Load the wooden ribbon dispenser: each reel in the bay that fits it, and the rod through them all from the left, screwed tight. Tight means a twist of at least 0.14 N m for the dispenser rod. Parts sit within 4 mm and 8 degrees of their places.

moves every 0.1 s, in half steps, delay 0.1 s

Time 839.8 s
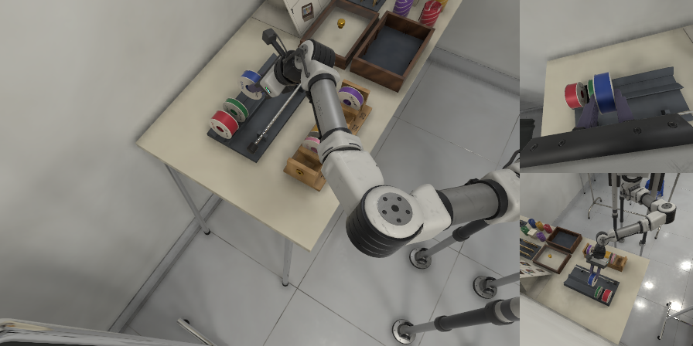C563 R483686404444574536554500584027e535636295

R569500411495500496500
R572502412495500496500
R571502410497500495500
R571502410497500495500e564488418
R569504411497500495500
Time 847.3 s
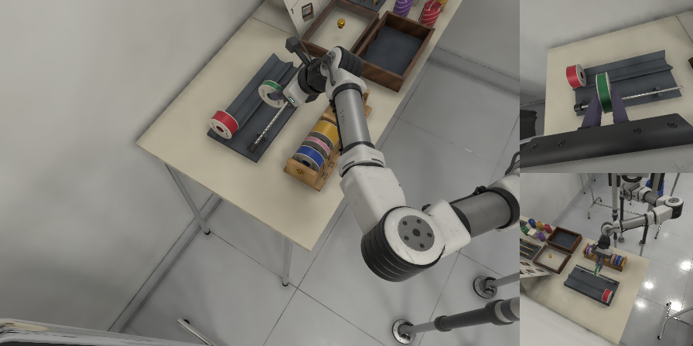C563 R497685397446576535555500584017e539633287

R614502478
R613504479495500496500
R606514480496500493500e508478498
R595526483e502488504
R565536487498500496500
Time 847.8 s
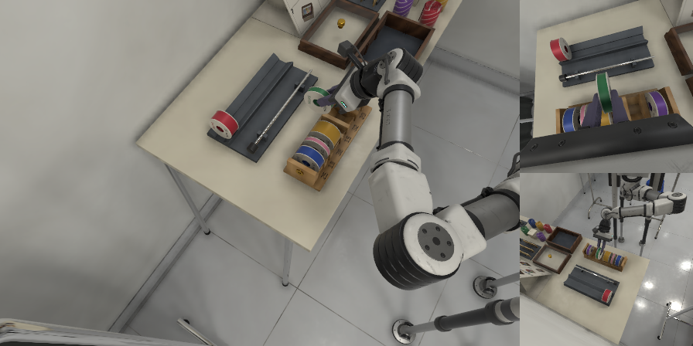C563 R523685392449579533555500584017e542628284

R533536494
R510522497
R502510499
hold
hold
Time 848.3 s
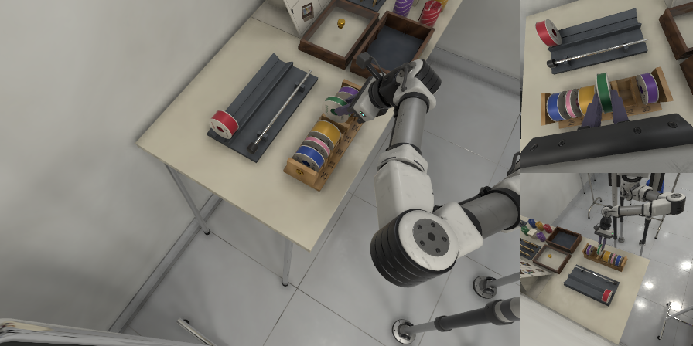C563 R534692390450581532555500584017e541630285

R500514500
R500528500
R501540502
R501544502
R502544499
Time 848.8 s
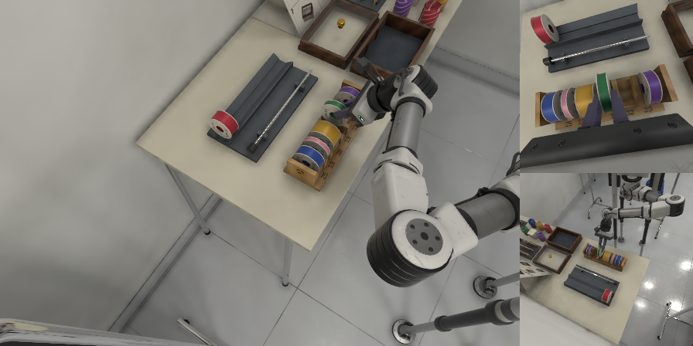C563 R534697390450581532555500584017e539632286

R501540497
R500534500
R500528500500500500510
R500516500
hold
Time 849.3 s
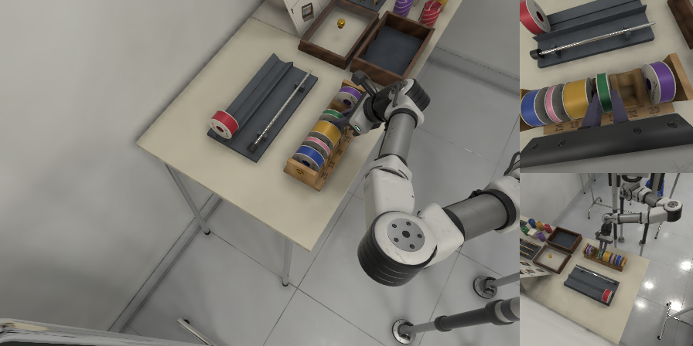C563 R534706390450581532555500584017e537638287

hold
hold
hold
hold
hold
R502486499
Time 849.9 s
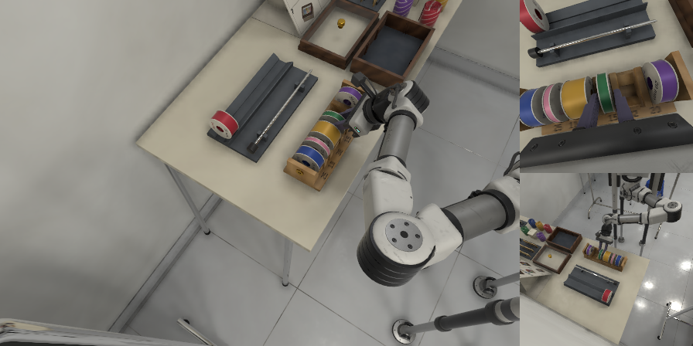C563 R534707390450581532555500584027e537639287

R505468497
R506440495e516456487
R498424492500500500528
R460436491501500502500
R421468495502500504500
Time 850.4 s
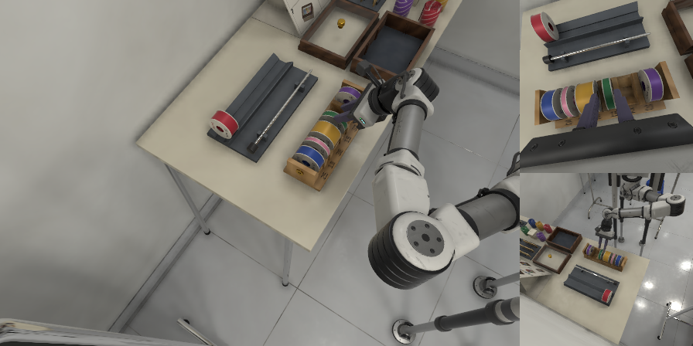C563 R534694389450580532555500584027e540632285

R397496496502500504500
R391508497505500504500
R391512497505500504500
R391514497503500505500
R391514497503500505500e496518500
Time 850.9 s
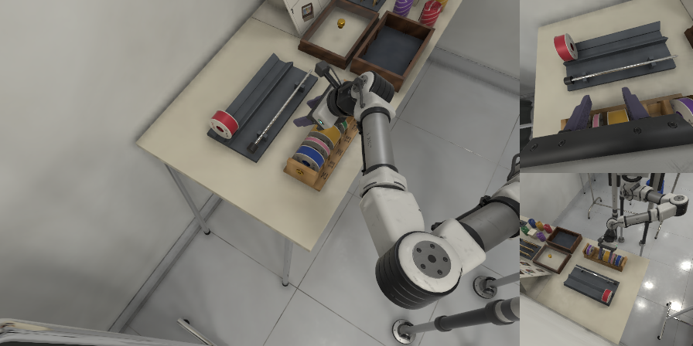C563 R511694388448578534555500584055e543635278

R391514497503500505500e493520504
R391512497505500504500e491520509
R394512498505500504500
R396514499503500505500
R402514498503500505500
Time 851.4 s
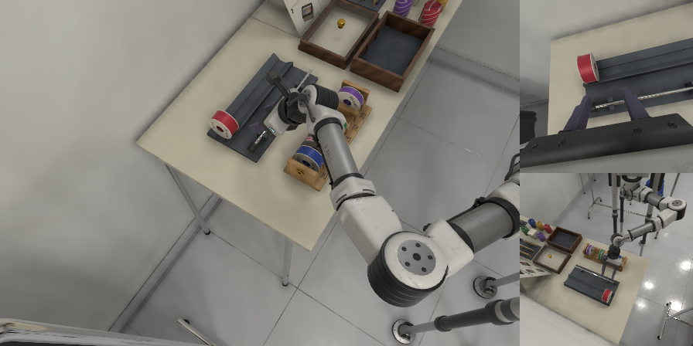C563 R483697387445576536555500584055e541640280

R425510498503498505500
R453506499
R478502500501500502500
hold
hold
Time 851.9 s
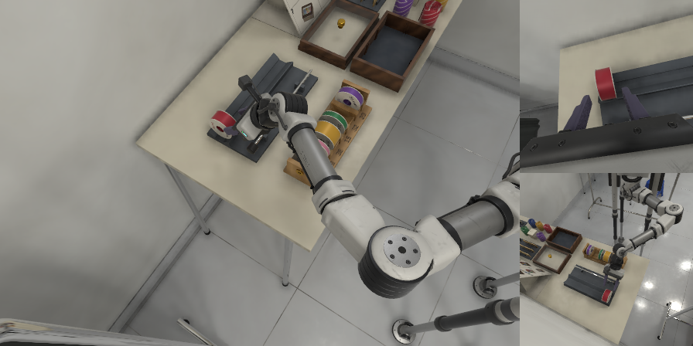C563 R467699386443573537554500584055e538644283

hold
R494508505
R487518509
R479530515
R475534517
R477530516
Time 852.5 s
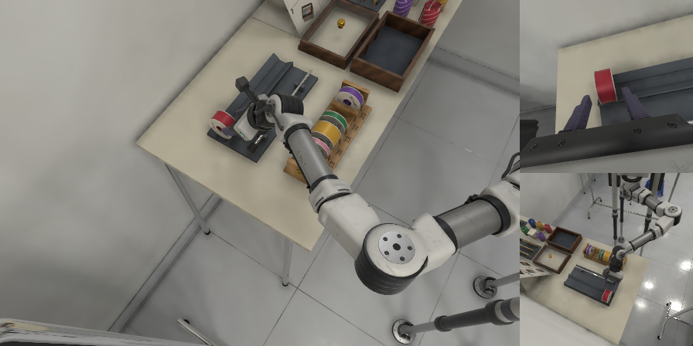C563 R464703388443573537554500584055e537647286

R481524512499500503500
R490512507
hold
hold
R502500499500500500460
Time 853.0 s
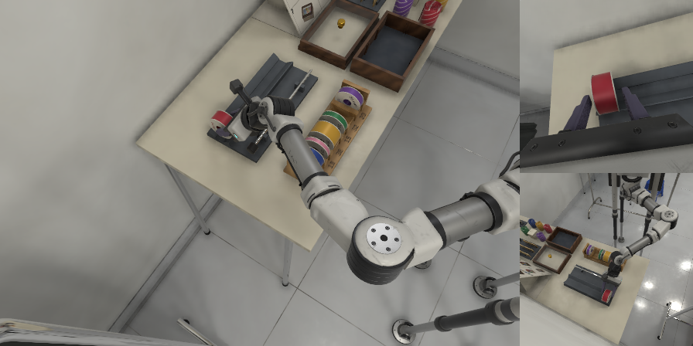C563 R460707391442573537554501584055e535650290

R500500500500500500460
R500500500500500500460
hold
R500500500500500500460
R500500500500500500466
hold
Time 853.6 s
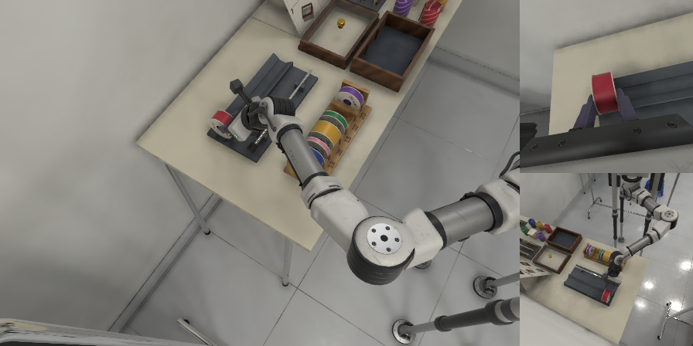C563 R461707390442573537554501584034e535650290

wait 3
R500484500
R500464500e504472498
R504432500
R514410502499500498500
R540408504
